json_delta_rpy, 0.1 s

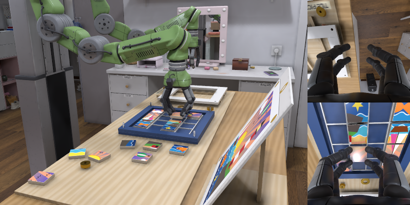R 582 -149 57, 0 0 -100, -100 0 0, 28, tips 18 -21 146, 18 23 146, -18 22 146, -18 -24 146. L 485 426 123, 0 0 -100, 10 100 0, 39, tips 18 27 147, 18 -28 146, -18 -28 146, -18 28 147. Base. Camera 884 -1132 400, -36 89 -29, 93 36 -3

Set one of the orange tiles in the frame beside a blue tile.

{"right": {"position": {"x": 0.4, "y": -0.2, "z": -3.0}, "grip": 0.11}}
